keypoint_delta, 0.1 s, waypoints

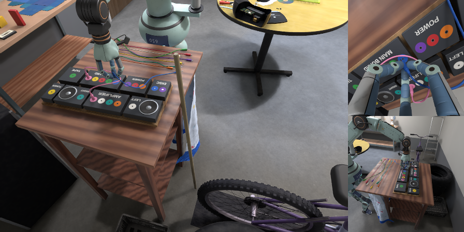R -266 522 650, -1 100 -2, 18 -1 -98, 8, tips 0 -14 145, 10 5 146, -10 4 145. Base. Camera 1478, -4 77 63, 100 5 0

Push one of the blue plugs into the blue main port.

R492508542513494419511482437t500506497i488494493m513495493 B500500500
